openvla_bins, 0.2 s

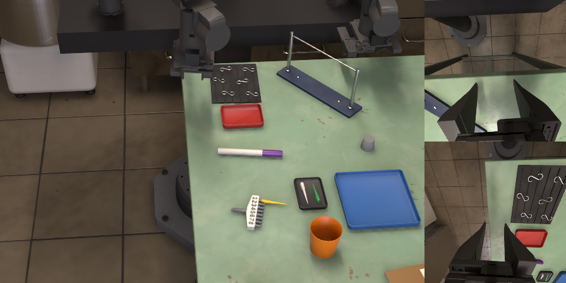R -43 -148 1565, -5 77 64, 100 6 1, 39. L 353 -221 1694, 1 69 72, 99 -10 8, 75. Camera 1043, 1 -72 -69

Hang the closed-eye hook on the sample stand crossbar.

163 132 129 125 134 132 133 128 128 128 128 128 128 255
